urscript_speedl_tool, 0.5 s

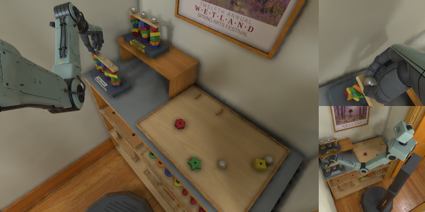R -339 502 815, -1 100 3, 24 -2 97, 18, tips 20 38 148, 31 75 150, 8 75 149, -13 51 67. Base. Camera 678, 0 76 64, 100 0 0

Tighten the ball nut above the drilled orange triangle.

speedl(in_tool([0.000, 0.000, -0.001, 0.00, -0.01, 0.52]), a=5)
rq_move(248)
set_thumb([0.000, -0.002, 0.002])
set_index([0.000, 0.000, 0.000])
set_middle([0.000, 0.000, 0.000])
set_ring([0.000, 0.000, 0.000])
set_base([0.000, 0.000, 0.000])
